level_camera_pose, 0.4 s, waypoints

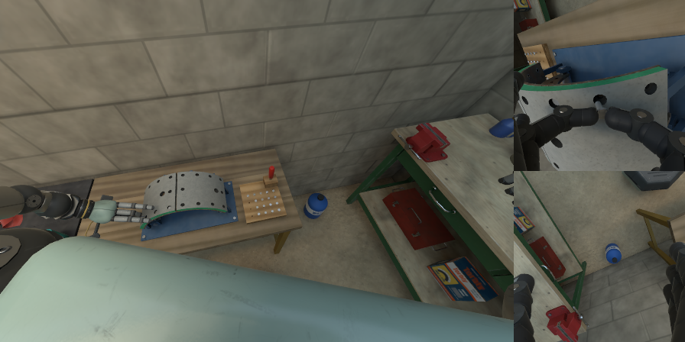R 537 291 144, 0 100 0, -98 0 17, 126, tips 0 -75 145, 23 74 147, 0 74 147, -23 74 147. L -441 681 249, 65 75 12, -76 64 11, 5, tips 0 14 130, 23 -78 145, 0 -8 130, -23 -79 145. Base. Head 10 56. Camera 1652, 0 83 56, 100 0 0
R634573286500600500402500517126t500500500i500500500m500500500r500500500 L390670312565575512424564511005t500500500i500500500m500500500r500500500 B500500500 E500500

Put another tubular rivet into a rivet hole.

L390671312565575512424564512000t500495497m500505498 E499500
